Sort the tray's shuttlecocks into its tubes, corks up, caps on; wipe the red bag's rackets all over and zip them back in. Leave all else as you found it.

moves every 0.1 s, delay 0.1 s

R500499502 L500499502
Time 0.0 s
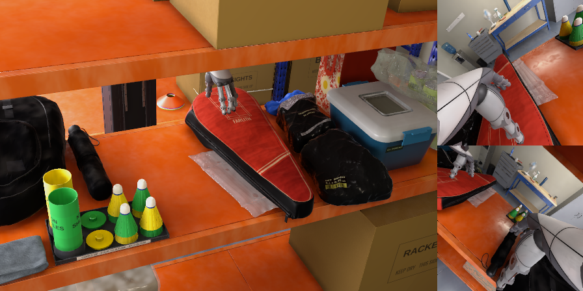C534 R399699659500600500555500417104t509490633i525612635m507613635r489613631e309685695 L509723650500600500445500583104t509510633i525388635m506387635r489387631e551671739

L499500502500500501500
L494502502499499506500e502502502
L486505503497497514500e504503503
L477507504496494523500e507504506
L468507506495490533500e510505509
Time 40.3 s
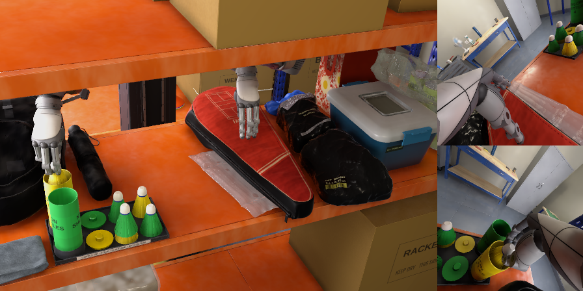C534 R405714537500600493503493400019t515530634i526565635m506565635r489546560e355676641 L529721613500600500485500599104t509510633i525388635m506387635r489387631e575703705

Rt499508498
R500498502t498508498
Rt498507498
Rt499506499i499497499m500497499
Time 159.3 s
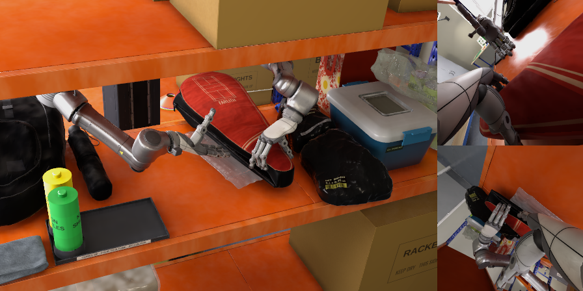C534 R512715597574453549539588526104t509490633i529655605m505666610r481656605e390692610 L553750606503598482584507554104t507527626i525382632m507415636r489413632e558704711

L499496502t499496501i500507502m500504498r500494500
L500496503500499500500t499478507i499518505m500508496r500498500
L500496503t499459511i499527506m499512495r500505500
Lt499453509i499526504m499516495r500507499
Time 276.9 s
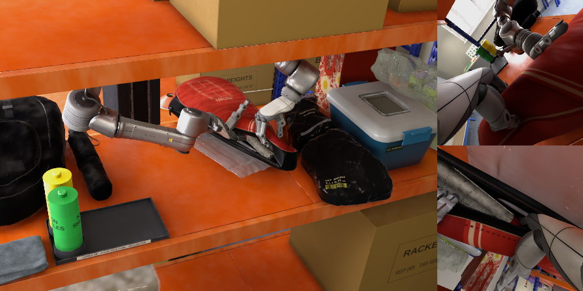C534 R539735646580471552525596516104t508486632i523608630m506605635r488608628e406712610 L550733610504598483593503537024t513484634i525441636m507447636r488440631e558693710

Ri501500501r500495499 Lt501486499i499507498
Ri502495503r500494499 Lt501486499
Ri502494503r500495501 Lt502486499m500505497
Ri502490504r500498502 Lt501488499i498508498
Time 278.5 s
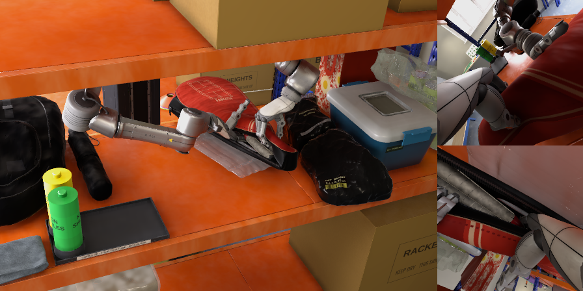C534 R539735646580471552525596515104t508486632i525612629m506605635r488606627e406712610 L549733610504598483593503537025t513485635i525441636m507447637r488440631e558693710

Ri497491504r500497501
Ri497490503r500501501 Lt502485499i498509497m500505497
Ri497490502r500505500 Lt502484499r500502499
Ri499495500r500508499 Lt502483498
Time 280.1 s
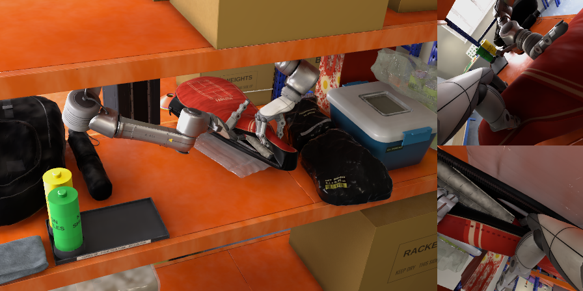C534 R539735646580471552525596516101t508486632i520601633m506605635r488601629e406712610 L549733610504598483593503537026t513485634i525440637m507447637r488440631e558693710

Ri505505498r500506499 Lt502484498
Ri510512497r501501499 Lt502484498
Ri511513497 Lt502484498
Ri510514496r500498500 Lt502484498
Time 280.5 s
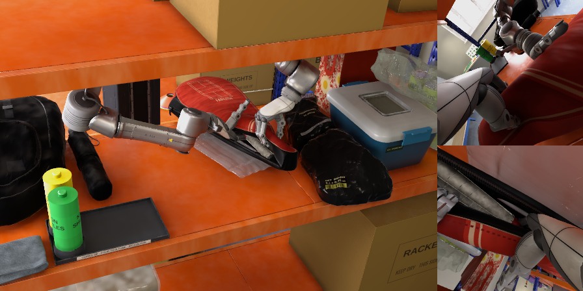C534 R539735646580471552525596516103t508486632i525604631m506605635r488608628e406712610 L549733610504598483593503537026t513485634i525440637m507447637r488440631e558693710

Ri503509498r500496501 Lt502484498
Ri494501501r499495501 Lt502484498
Ri489493504r499493502 Lt502484498
Ri490488504r499493502 Lt502484498
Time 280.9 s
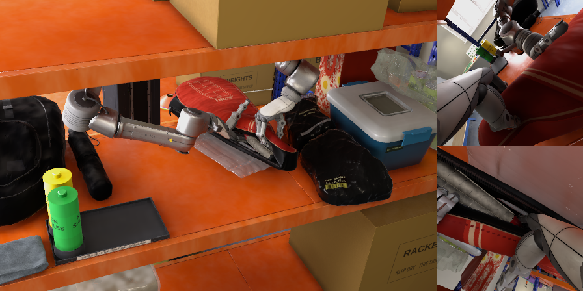C534 R539735646580471552525596515104t508486632i531617629m506605635r488607628e406712610 L550733610504598483593503537026t513485634i525440637m507447637r488440631e558693710

Ri492484503r500495501 Lt502484498
Ri496482502r501500500 Lt502484498
Ri500486501r502505498 Lt502484498
Ri504494500r503509497 Lt502484498
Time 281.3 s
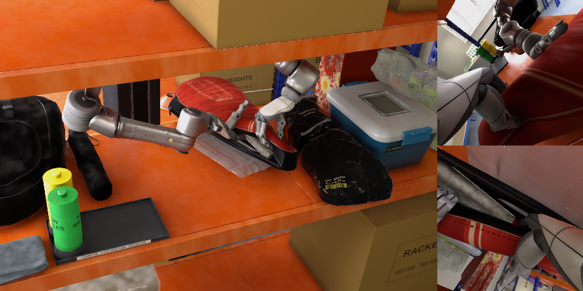C534 R539735646580471552525596516101t508486632i519601633m506605635r487601629e406712610 L550733610504598483593503537026t513485634i525440637m507447637r488440631e558693710

Ri509505498r501505499 Lt502484498
Ri510513497r499500500 Lt502484498
Ri510517497 Lt502484498
Ri505516497 Lt502484498
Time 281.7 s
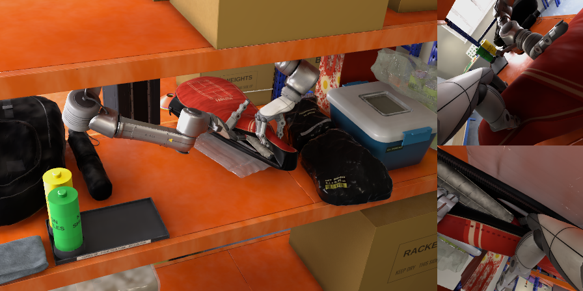C534 R539735646580471552525596516102t508486632i528603631m506605635r489608627e406712610 L549733610504598483593503537026t513485634i525440637m507447637r488440631e558693710

Ri497509499r499496501 Lt502484498
Ri489499501r499495502 Lt502484498
Ri490492503r499494502 Lt502484498
Rr500494502 Lt502484498
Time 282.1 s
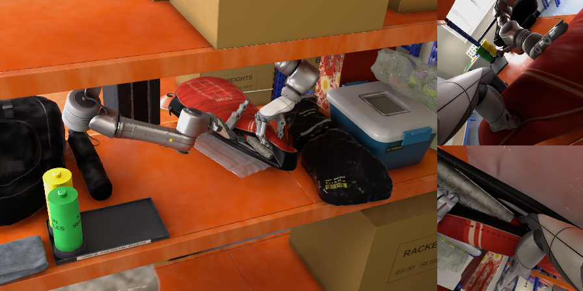C534 R539735646580471552525596515104t508486632i527617629m506605635r488606628e406712610 L550733610504598483593503537026t513485634i525440637m507447637r488440631e558693710

Ri497496502r500496501 Lt502484498
Ri498498501r501499499 Lt502484498
Rr502502498 Lt502484498
Rr502506497 Lt502484498
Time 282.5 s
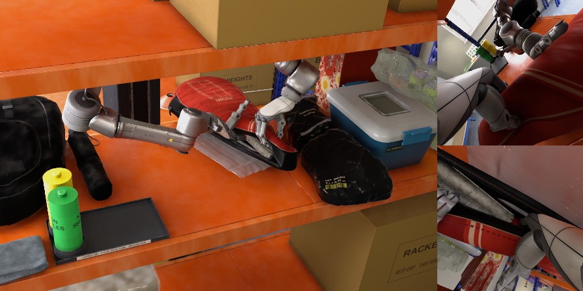C534 R539735646580471552525596515104t508486632i521611632m506605635r487603629e406712610 L550733610504598483593503537026t513485634i525440637m507447637r488440631e558693710

Rr502507497 Lt502484498
Rr501507498 Lt502484498
Rr499503500 Lt502484498
Rr498498502 Lt502484498
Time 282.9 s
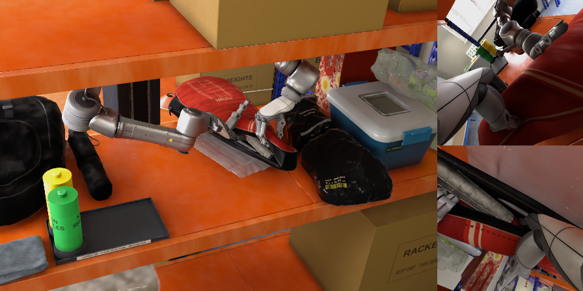C534 R539735646580471552525596516104t508486632i520611632m506605635r490610625e406712610 L550733610504598483593503537026t513485634i525440637m507447637r488440631e558693710

Rr498495502 Lt502484498
Lt502484498
R499500501500500499500r500496501 Lt502484498
R499501501498500498500r500495501 Lt502484498
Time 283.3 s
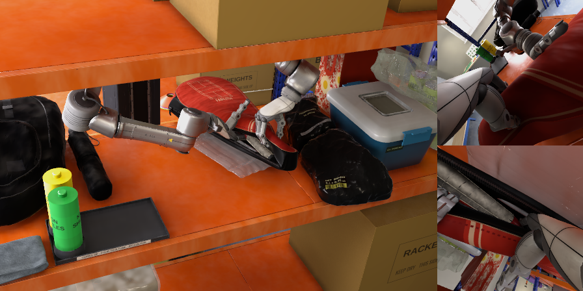C534 R539735646580471552525596516104t508486632i520611632m506605635r488608627e406712610 L550733610504598483593503537026t513485634i525440637m507447637r488440631e558693710

R500501501495499498500r501494502 Lt502484498
R501501501493499498500r501494501 Lt502484499i499510497
R501501500492500498500r501497501e505495499 Lt502484499
R500502501492500498500r500500499 Lt502484499
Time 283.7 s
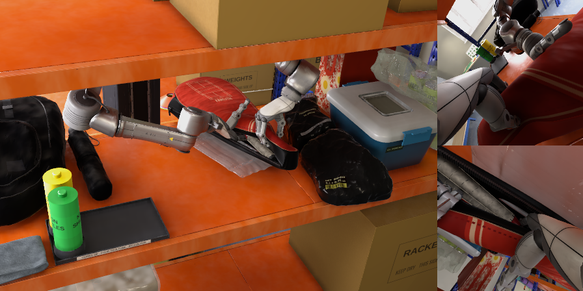C534 R540735646579473555526596509104t508486632i520611632m506605635r488603629e407710609 L550733610504598483593503537026t513485634i525440637m507447636r488441631e558693710

R500501501493499498500r499504499 Lt502485498i498509497
R500501501495499499500r499508498 Lt501487499i498507498
R500500500496499499500 Lt501489499m499504498
Rr500501500 Lt501489499i499506498r501500500
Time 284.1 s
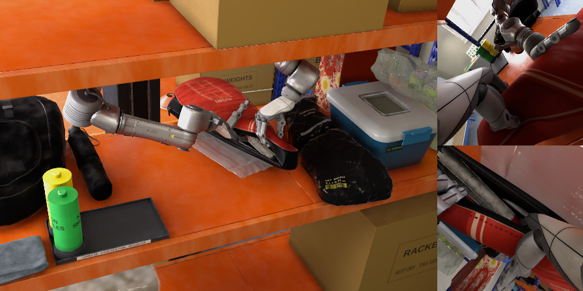C534 R540736646579478557527596500104t508486632i520611632m506604635r488606628e408707609 L550733610504598483593503537026t513485634i526440637m507447636r488441631e558693710

Rr500498501
hold
Lt502485499i499509497r500501500
Rr500499500 Lt502483498m499505497
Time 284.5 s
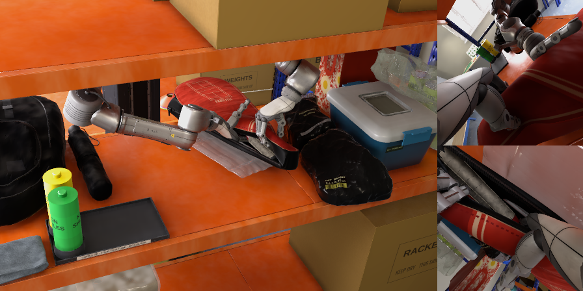C534 R540736646579479557527596499104t508486632i520611632m506604635r488607628e408706608 L550733610504598483593503537028t512487634i526439637m507446637r489441631e558693710

Lt502482498i498510497m499506497
Lt502482498
Lt502480498i498511496r500502499
Lt502480498i498511496
Lt502481498
Lt502484498i498508497r500501500
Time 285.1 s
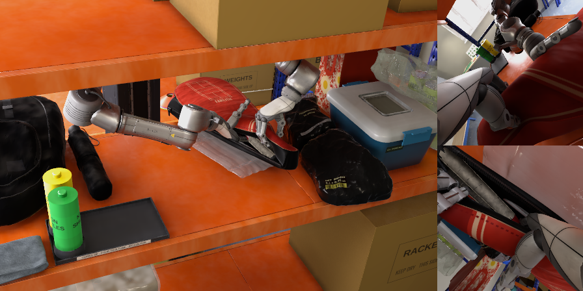C534 R540736646579479557527596499104t508486632i520611632m506604635r488606628e408706608 L550733610504598483593503537023t513484634i525442636m507447636r489442631e558693710

Lt501486499i499507498m500504498
Lt501488499i499506498
Lt501489499i499505498
Lt501490499i499505498m499503498
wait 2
Ri500493503 Lt502485499i498508498m500505498
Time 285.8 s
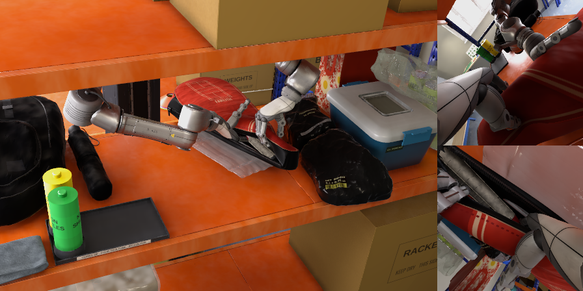C534 R540736646579479558527596499104t508486632i520611632m506604635r488606628e408706608 L550733610504598483593503537028t512487634i526439636m506446637r489441632e558693710

Ri503484503 Lt502480498i498511497m500506497
Lt502478497i498513496m500507497r500502499
Lt502479498i498512496
Lt502483498i498510497m499505498
